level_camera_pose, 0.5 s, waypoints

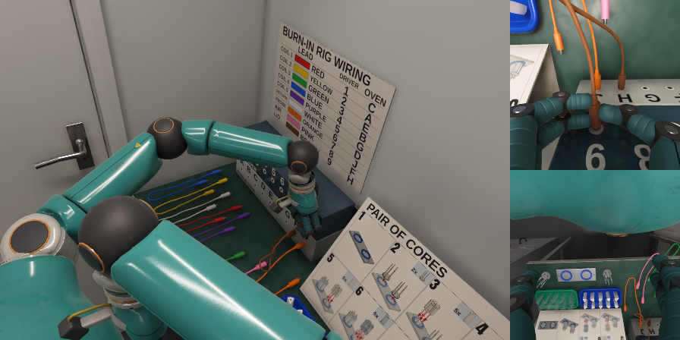R -109 513 230, 1 100 0, -52 0 85, 126, tips 0 -75 146, 12 74 147, -12 74 147. L 163 716 635, 15 99 4, -44 3 90, 5, tips 0 12 129, 12 -10 131, -12 -10 131. Base. Camera 840, 4 64 76, 100 -6 0
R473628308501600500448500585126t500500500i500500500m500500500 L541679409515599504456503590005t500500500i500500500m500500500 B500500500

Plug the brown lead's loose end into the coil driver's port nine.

R473628308500600500448500585126 L544679411516599505455503589000t500486491i500512492m500513493
